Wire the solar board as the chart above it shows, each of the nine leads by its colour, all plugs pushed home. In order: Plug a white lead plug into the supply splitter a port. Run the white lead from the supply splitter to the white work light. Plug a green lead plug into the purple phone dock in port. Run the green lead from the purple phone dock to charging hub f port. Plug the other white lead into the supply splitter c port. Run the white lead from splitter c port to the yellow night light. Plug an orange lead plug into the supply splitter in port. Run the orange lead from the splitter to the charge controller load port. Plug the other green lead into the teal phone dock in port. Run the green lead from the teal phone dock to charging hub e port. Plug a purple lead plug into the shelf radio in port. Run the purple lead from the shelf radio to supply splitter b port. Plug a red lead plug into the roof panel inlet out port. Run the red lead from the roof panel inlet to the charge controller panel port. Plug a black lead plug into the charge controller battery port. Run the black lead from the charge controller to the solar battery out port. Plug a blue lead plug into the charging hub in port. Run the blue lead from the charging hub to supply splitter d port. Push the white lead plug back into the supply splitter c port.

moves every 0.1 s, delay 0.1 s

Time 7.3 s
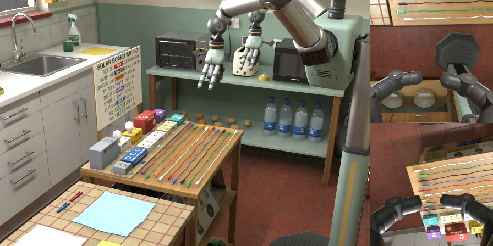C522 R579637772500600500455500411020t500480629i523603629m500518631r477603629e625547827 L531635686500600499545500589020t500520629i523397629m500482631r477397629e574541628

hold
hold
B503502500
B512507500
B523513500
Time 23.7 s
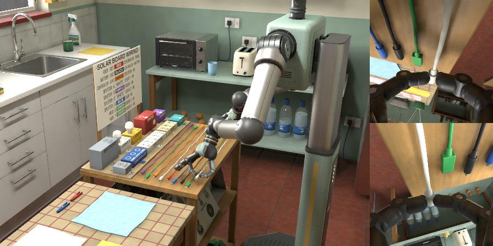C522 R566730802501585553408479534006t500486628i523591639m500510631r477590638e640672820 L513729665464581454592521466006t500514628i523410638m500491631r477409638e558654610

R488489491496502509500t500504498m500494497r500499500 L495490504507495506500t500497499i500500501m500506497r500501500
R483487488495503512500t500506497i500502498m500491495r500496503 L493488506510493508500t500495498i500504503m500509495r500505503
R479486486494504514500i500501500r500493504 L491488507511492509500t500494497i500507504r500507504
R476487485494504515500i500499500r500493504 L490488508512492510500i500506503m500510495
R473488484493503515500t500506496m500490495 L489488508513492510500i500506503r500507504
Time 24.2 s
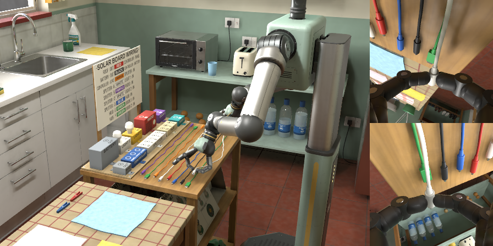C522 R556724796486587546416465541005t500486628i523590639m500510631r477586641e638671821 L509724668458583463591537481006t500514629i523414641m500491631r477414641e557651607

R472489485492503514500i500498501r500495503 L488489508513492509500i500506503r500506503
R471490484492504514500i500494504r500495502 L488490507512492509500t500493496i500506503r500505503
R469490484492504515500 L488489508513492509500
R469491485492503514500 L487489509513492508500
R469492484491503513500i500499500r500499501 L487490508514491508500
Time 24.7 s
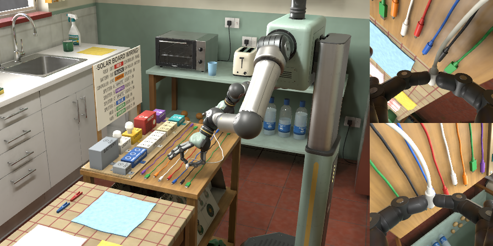C522 R539719787465587536430451552005t500486628i523584643m500510632r477578645e631670822 L501718672449583476584554506006t500514629i523421645m500491631r477421645e555646605

R468493484490503513500 L487491508514491508500
R468493484490502514500t500507496m500489493 L488491509514492508500
R468493484490502514500i500498501r500499500 L487491509514492507500
R466493484489503513500t500508496i500496502m500487492 L486491509514492506500
R467494485489503512500t500509495m500485490 L487492508514491506500m500511493
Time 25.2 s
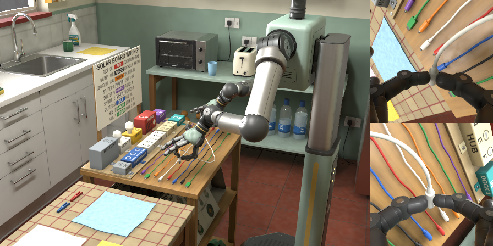C522 R520715777446581523446446565005t500487628i523583643m500510632r477577645e622669822 L493713677441580489573559534006t500514629i523422645m500491631r477421645e561649605

R467495485489502512500t500510494m500483489 L486491508514491506500t500491495m500513492
R466495485488501512500t500511493i500498501m500481487 L485491509514491506500t500492496i500501501m500511493
R466495486487501511500t500512492m500480485 L485492508514491505500t500493496
R467496486488502511500e491506484 L485492508514492505500m500510494
R466496485487502511500i500499500e488504486 L486492508514491504500i500501500m500511493
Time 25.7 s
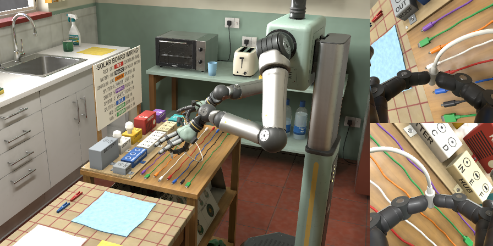C522 R500713769431572508460453578005t500487628i523579645m500510632r477577645e617672815 L484709682435576499560552561005t500514629i523422645m500491631r477421645e579663614

R465496486487501511500 L485491508515491504500m500510494
R467498487487500510500 L484492508515491503500e515518530
R467498486486500509500 L485492509515490503500e509516530
R467498486486500509500 L484491509515490502500e507516532
R467498488486500508500 L484492508514491501500e504515533
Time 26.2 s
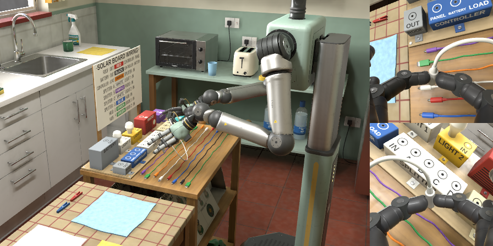C522 R480711760419558493469467589005t500487628i523578645m500510632r477577645e610674805 L475705687430571508544535583006t500514629i523423645m500491631r477421645e590674630

R468499488485500507500 L483492508514491501500
R469499489484500507500 L483492507515490501500
R471500490484500507500 L483492506515490500500
R474501492485500505500 L484492506513491498500
R479501493488500504500 L487493505511492498500
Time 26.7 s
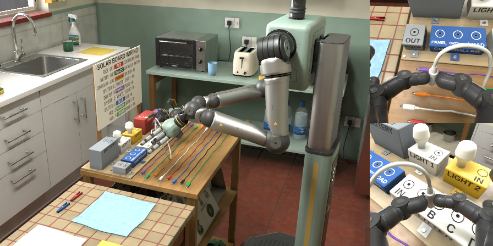C522 R463711753412543478472490595005t500487628i523578645m500510632r477577645e600674795 L465701690428568514528510596005t500514629i523423645m500491631r477421645e591681650

R486500496491500503500 L491494503508494498500
R494499498t500511493i500499501m500482487 L496497501
R500499500t500507496i500498501m500487492r500499501 L500498501501499500500
Rt500506497m500490494 L502498500
Ri500499500
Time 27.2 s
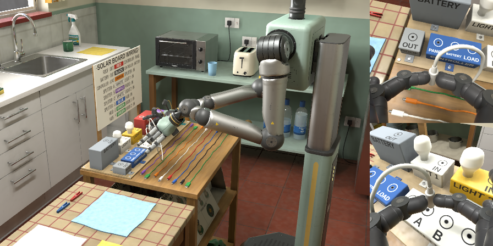C522 R457711752411537474472500596005t500487628i523578645m500510632r477577645e595672790 L461699691428568515520500598005t500514629i523423645m500491631r477421645e587683660

hold
Rr500501499
hold
hold
R501499500500499500500
R499505498500495500500t500507496i500501500m500488493
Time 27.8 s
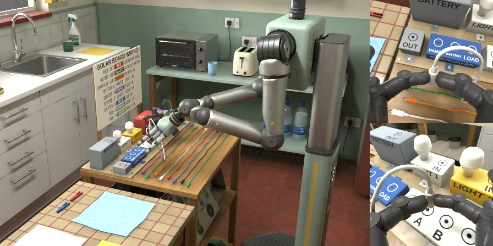C522 R457711751411537474472500596005t500487629i523577645m500510632r477578645e595672790 L461699691428568515520500598005t500514629i523423645m500491631r477421645e587683660

R497511496501490500500
R496514495501488500500m500488492
R496513495501489501500t500508495m500487491
R498511496501493500500t500507496m500488492
R499509498
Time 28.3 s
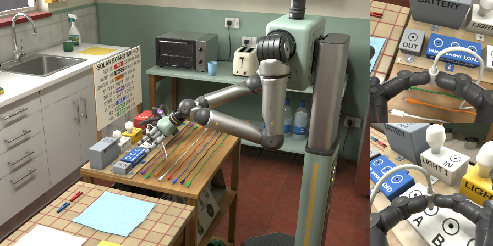C522 R455718749416537460456498590005t500487629i523578645m500510632r477578645e587667791 L461699691428568515520500598005t500514629i523423645m500491631r477421645e587683660

hold
Rm500487491
hold
hold
R500503500500500503500
